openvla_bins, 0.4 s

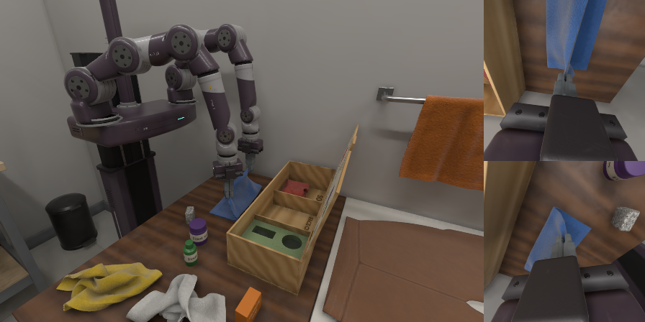R -47 115 819, 1 91 41, -96 12 -24, 5. L 37 24 976, 2 91 40, -87 -19 46, 3. Base. Camera 532, -1 -91 -41

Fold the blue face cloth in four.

112 155 147 128 128 128 0 105 157 151 128 128 128 0 128 128 128
